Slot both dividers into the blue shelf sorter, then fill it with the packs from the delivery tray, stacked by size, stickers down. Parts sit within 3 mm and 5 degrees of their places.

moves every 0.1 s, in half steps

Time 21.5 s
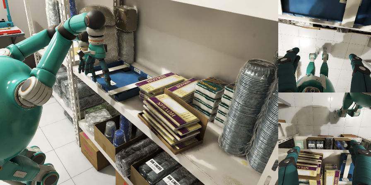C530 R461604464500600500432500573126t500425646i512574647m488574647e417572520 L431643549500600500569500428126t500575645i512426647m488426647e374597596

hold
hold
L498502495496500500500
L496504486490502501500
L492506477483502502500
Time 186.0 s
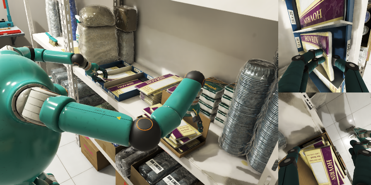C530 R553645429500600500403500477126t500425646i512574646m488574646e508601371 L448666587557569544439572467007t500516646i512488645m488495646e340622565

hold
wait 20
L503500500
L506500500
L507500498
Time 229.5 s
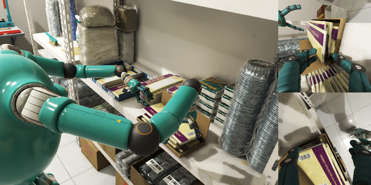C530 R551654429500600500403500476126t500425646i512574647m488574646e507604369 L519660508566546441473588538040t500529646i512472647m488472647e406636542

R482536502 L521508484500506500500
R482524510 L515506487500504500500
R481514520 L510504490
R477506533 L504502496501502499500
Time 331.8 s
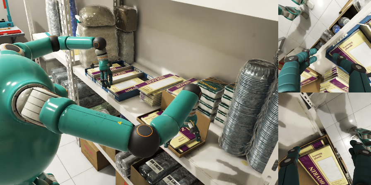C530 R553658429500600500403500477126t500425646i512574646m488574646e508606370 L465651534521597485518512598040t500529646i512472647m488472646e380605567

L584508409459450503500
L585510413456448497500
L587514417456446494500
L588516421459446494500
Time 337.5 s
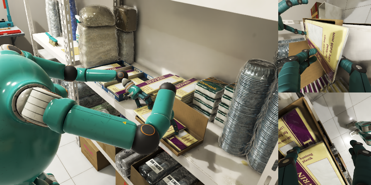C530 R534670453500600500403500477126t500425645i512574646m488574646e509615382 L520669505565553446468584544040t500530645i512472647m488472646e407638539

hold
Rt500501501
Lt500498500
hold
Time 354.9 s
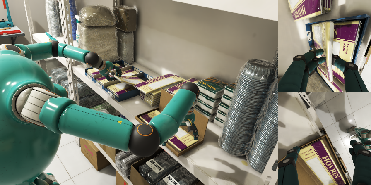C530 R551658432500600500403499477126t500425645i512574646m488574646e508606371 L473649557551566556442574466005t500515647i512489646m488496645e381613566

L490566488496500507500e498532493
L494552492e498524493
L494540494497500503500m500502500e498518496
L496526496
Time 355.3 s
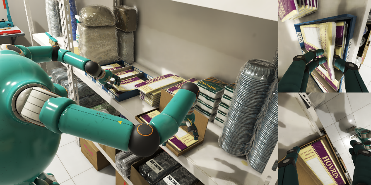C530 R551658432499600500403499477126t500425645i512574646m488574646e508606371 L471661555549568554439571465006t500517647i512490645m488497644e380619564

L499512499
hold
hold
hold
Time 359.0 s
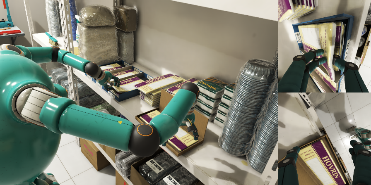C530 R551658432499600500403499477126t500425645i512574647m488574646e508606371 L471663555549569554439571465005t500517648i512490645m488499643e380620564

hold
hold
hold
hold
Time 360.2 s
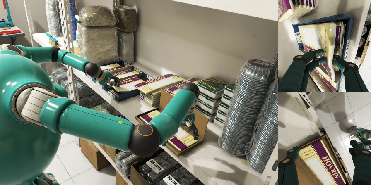C530 R551658432499600500403499477126t500425645i512574647m488574646e508606371 L471663555549569554439571465005t500517648i512490645m488498644e380620564

Rt500499500i500501500m500502500
Rt500492496i500508496m500509496
Rt500483489i500518490m500518490
Rt500477483i500524485m500523485
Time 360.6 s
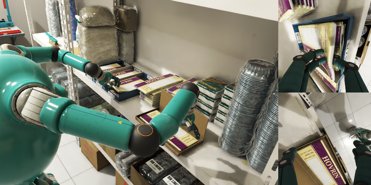C530 R551658432499600500403499477126t500414639i512585641m488585641e508606371 L471663555549569554439571465005t500517648i512490645m488498644e380620564

Rt500480484i500521485m500521485
Ri500513490m500513490
Rt500495495
hold
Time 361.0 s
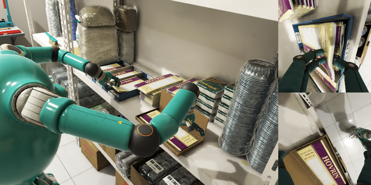C530 R551658432499600500403499477126t500398626i512602629m488602629e508606371 L471663555549569554439571465005t500517648i512490645m488498644e380620564

hold
hold
hold
hold
L502502504
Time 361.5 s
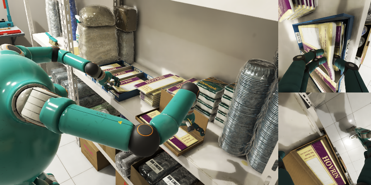C530 R551658432499600500403499476126t500398626i512602629m488602629e508606371 L471663555549569554439571465006t500517648i512490645m488498644e380620564

L502502507
L503500508
L505500510
hold
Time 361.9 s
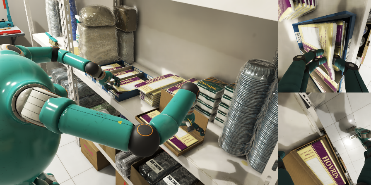C530 R551658431499600500403499477126t500398626i512602629m488602629e508606371 L471663556549569554439571465005t500517648i512490645m488499643e380619564

hold
L502500504t500493496i500499500m500495502
Lt500500497i500493501m500486503
L503498503t500505498i500488501m500480503
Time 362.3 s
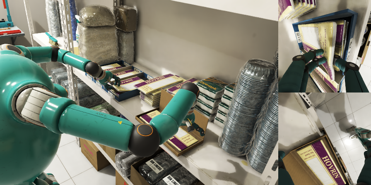C530 R551658431499600500403499476126t500398626i512602629m488602629e508607371 L471663557549569554439571465008t500518647i512488646m488496644e379619565

L501496501t500506499i500489501m500481503
Lt500505500i500491501m500485502
L501496501t500503500i500497501m500493501
L500496500t500502499i500499500m500499500
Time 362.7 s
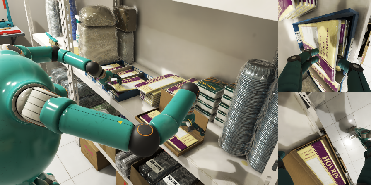C530 R551658432499600500403499476126t500398626i512602629m488602629e508606371 L472662557548569554439571464031t500524646i512477647m488476647e380619565

L493496493t500500499
L455496463m500502500
L420496436e472504506
L436496451t500498500
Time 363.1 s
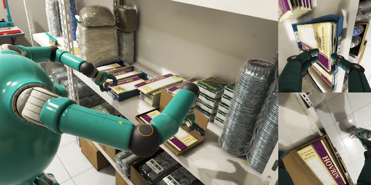C530 R551658432499600500403499477126t500398626i512602629m488602629e508606371 L463661550549569554439571464030t500525645i512478647m488477647e376620565

L474500481
hold
hold
hold
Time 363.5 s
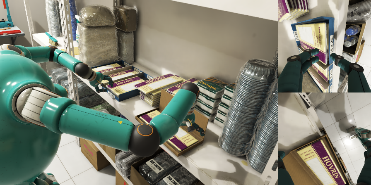C530 R551658432499600500403499477126t500398626i512602629m488602629e508606371 L460661548548569554439571464029t500523645i512478647m488478647e375620565

hold
hold
hold
hold
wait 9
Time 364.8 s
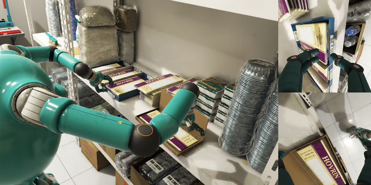C530 R551658432499600500403499477126t500398626i512602629m488602629e508606371 L460661548548569554439571464029t500523645i512478647m488478647e375620565

L511504505
L523508511
L529510513
L529508513
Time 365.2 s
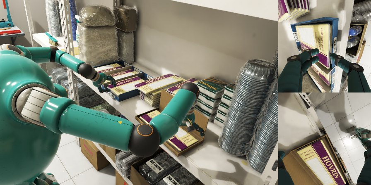C530 R551658432499600500403499477126t500398626i512602629m488602629e508606371 L464663550548569554439570464029t500523645i512478647m488478647e377620565

L522504512
L513502510
L509500505
L510500507
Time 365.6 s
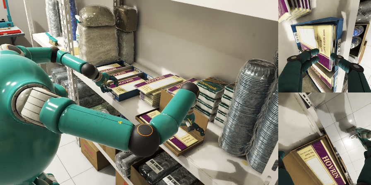C530 R551658432499600500403499476126t500398626i512602629m488602629e508606371 L467663552548569554439570464029t500524645i512478647m488478647e379621564

L507500507
L504500504t500499500
hold
L500500500
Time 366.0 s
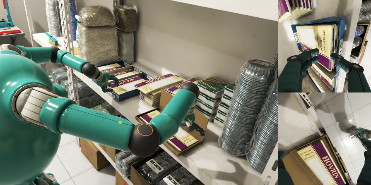C530 R551658432499600500403499477126t500398626i512602629m488602629e508606371 L468663552548569554439570464029t500524645i512478647m488478647e379621564

L488496492
L477492481
L467490474e493494504
L465492473
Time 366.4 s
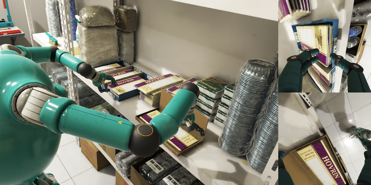C530 R551658432499600500403499476126t500398626i512602629m488602629e508607371 L463661548548569554439571464028t500523645i512478647m488478647e378620565

L477496484
hold
hold
L500502500
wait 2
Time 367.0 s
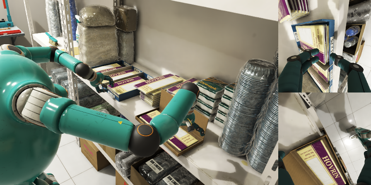C530 R551658432499600500403499477126t500398626i512602629m488602629e508607371 L461661547548569554439571464028t500523645i512478647m488478647e377620565

hold
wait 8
L494494506497500503500t500506500i500494500m500494500
L488486516493500507500t500515500i500486500m500486500
L478478532486498512500t500522500i500478500m500478500
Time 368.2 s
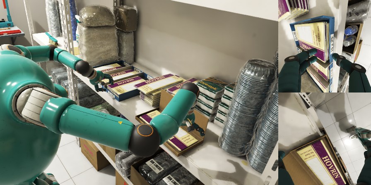C530 R551658432499600500403499476126t500398626i512602629m488602629e508607371 L459659549546573551436567462045t500532645i512469647m488470647e375618566

L470474546479498516500t500519500i500480500m500480500
L461478562472498521500t500512500i500487500
L458484573467498524500
L457492583465498525500
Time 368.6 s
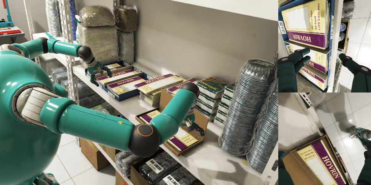C530 R551658432499600500403499476126t500398626i512602629m488602629e508607371 L450655563532588535428547448077t500547646i512454647m488453647e364609570

L460500583465498525500e459464505
L467510576469498521500
L475516564475498518500
L484528549485498513500
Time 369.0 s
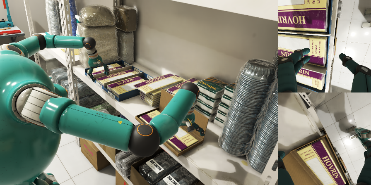C530 R551658432499600500403499477126t500398626i512602629m488602629e508607371 L443658577518597515424524440077t500548646i512453647m488453647e358604570

L495532537490500507500
L502536524
L505534515
L505526510
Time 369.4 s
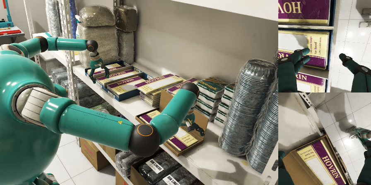C530 R551658432499600500403499476126t500398626i512602629m488602629e508607371 L443666582516598512423520439077t500548646i512453647m488453647e359608570

L504516507
L503508503
hold
hold
L500500500
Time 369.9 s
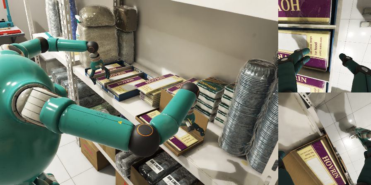C530 R551658432499600500403499477126t500398626i512602629m488602629e508607371 L444667583516598513423521439077t500548646i512453647m488453647e360609570

L500508500
L500516500
L500514500
L500506500
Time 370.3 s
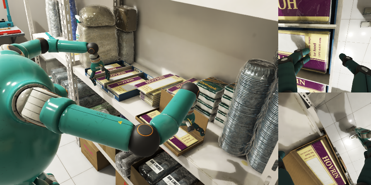C530 R551658432499600500403499477126t500398626i512602629m488602629e508607371 L444669583516598513423521439077t500548646i512453647m488453647e360610570

L500504500
hold
L499502499
L498502496
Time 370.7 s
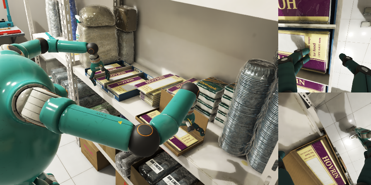C530 R551658432499600500403499477126t500398626i512602629m488602629e508607371 L444669583516598513423521439078t500548646i512453647m488452647e360610570

L500504494m500501500
L501502493
L503502491499500501500
hold
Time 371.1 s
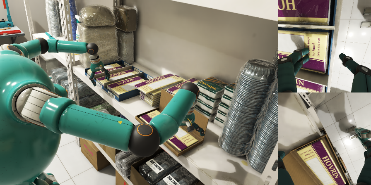C530 R551658432499600500403499476126t500398626i512602629m488602629e508607371 L444669582516598513424521439079t500548646i512452647m488451647e360610570

L503502494i500502500m500503500
hold
Lm500504500
hold
Li500503499
Lm500504500
hold
Lm500504500
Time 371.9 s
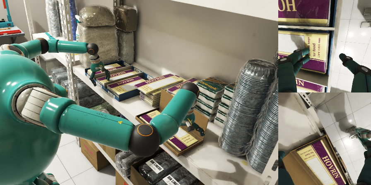C530 R551658432499600500403499477126t500398626i512602629m488602629e508607371 L444669581516598513424521439078t500548646i512453646m488453646e360610570

hold
L499504499i500501501
hold
hold
hold
Lm500502501
Li500501501
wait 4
Li500500499
Lm500502500
hold
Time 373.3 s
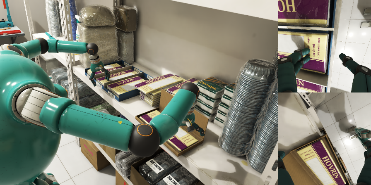C530 R551658431499600500403499476126t500398626i512602629m488602629e508607371 L444669581516598513424521439077t500548646i512453646m488453647e360610570

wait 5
Rt500505505i500494504m500494504 L500498500i500501501m500501500
Rt500512510i500487508m500487508 L499492499t500497500i500504501m500503500
Rt500512510i500487508m500487508 L496482496i500503500
Rt500512510i500488508m500488508 L493470490
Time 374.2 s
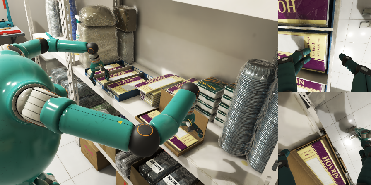C530 R551658432499600500403499477126t500407634i512592635m488591635e508607371 L443668581516598513423520439073t500546646i512456647m488455647e360609570

R499500501t500503503i500498501m500498501 L487460476507502498500t500499500
R499500504500498500500t500506503i500496502m500496502 L485454461514506497500
R495500511500494500500t500503502i500499501m500499501 L491456442521512495500
R492500520500490500500t500507504i500496503m500496503 L502460425527518495500
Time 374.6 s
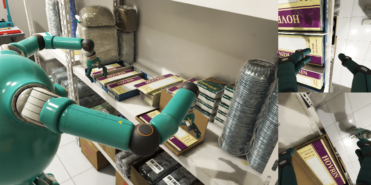C530 R550658433499600500403499475126t500414639i512586639m488586639e508607372 L441658573519596521421528445072t500545646i512457646m488456647e356605570

R488500533500484500500t500508504i500494503m500494503 L522472413528528496500
R487498543500480500500t500501501i500499501m500499501 L540484408523536499500
R483498550500478500500t500496498i500501500 L557492408514540505500
R480498553501476499500i500501500m500502500 L568496408506544511500e596506486
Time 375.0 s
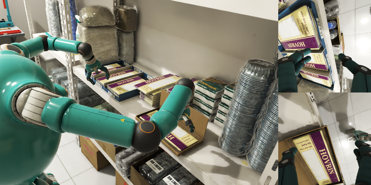C530 R547658441499600500408499462126t500417641i512584640m488584640e510608378 L449654554526591532411536471072t500545646i512457646m488456647e367606569

R480500556501474499500 L574498407500548514500
R482500554500476500500 L575500406498548514500
R480502553500480500500m500499500 L575502406498548514500
R480502553500484500500 L575500409497548511500
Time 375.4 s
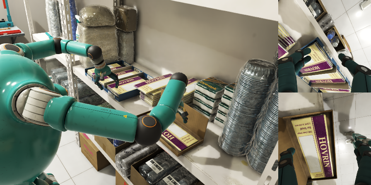C530 R543658453500600500416500446126t500415639i512584641m488584641e511610386 L465654534526594522403525504072t500545646i512457646m488456647e389607563

R480508553500488500500 L576500415494550506500
R480510553 L577502422491550497500
R480514553500498500500 L582502437485550483500
R480514553 L586502447478552474500
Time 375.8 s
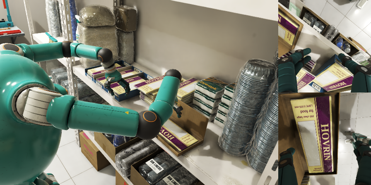C530 R539660464500600500419500442126t500414639i512584641m488584641e511612396 L482654517533594506412528538072t500545646i512457646m488456647e403609556

R480514553 L588506459472554463500e493542496
R482514551 L588506468466554454500e483556498
R484512546 L581508475467548447500e479570493
R487510537 L575510482470540444500e480578486
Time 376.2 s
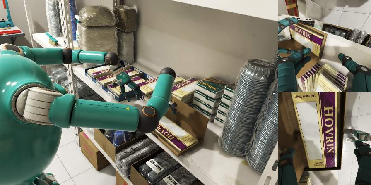C530 R535663475500600500419500441126t500414639i512584641m488584641e510614405 L501655508554578469445561557072t500545646i512456646m488456647e401620554

R491506527 L562512490476530441500
R493506519 L549514494479522438500
R497502509 L535512500484514441500
L526514505489506451500
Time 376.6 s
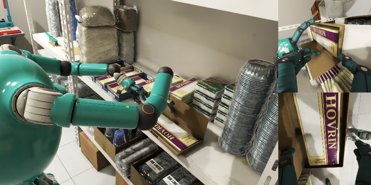C530 R534664479500600500419500442126t500415640i512584641m488584641e510614409 L513657505573544448486584552072t500545646i512456646m488456647e397638548

L518510504492502465500
L511506503495502476500
L504502501498502487500
hold
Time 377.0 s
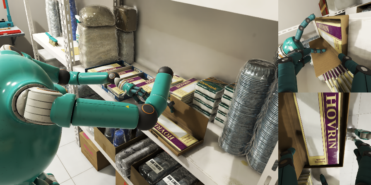C530 R534664479500600500419500442126t500415640i512584641m488584641e510614409 L516658506579528445503587548072t500545646i512456646m488456647e395647542

L500500500
hold
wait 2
R500508500 L506502494
R500516500 L511504488
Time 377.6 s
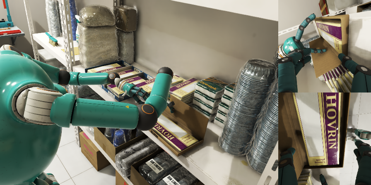C530 R534665479500600500419500441126t500415639i512584641m488584641e510614409 L516658505579528445504587549072t500545646i512456646m488456647e396647542

R499528499 L517506483
R500538497 L517506483501500499500
R501540499 L512510487
R500536500t500505503i500495503m500496503 L506512494
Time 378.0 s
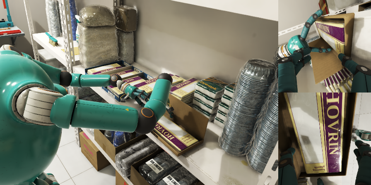C530 R534672479500600500419500441126t500415639i512584641m488584641e509618409 L519660502579527445504587549072t500545646i512456646m488456647e399648539

R499524499t500512506i500488506m500488506 L501510499
R499512499t500512506i500488506m500488506 L500508500
R499504499501502501500t500510504i500489504m500488504
R497502497t500508502i500503499m500502499e503496494
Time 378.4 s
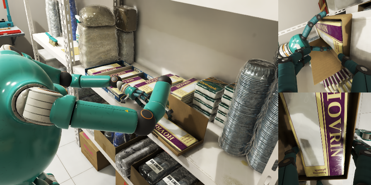C530 R533674479500600501419500442126t500423644i512574646m488574645e509619408 L519661502579527445504587549071t500544646i512456646m488456647e399648538

R497502497500500500500t500507502 Lt500501500
R497500497t500507501 Lt500502500
Rt500509501m500503499
R496498496t500513501 Lt500503500
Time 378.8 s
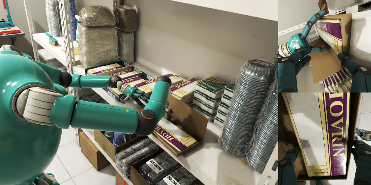C530 R533674478500600501419501442126t500429644i512579644m488579644e509619407 L519661502579527445504587549070t500543645i512456646m488456647e399648538

Rt500504503i500496502m500498501
R494498497t500506503i500492503m500494502 L500500500t500504500
R496498499t500508503i500489504m500491503
R496496499501500499500m500493503 Lt500504500
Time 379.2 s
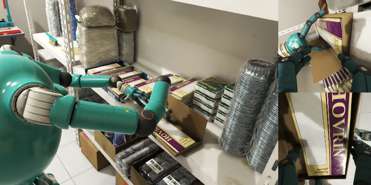C530 R532674478500600501419501442126t500431646i512575646m488574645e509619407 L519661502579527445504587549071t500544645i512456646m488456647e399648538

R496492499507500493500t500511502i500491504m500493503 Lt500504500
R496486499511500486500m500494503 Lt500505500
R494480497516500477500t500510502
R493478496520500470500
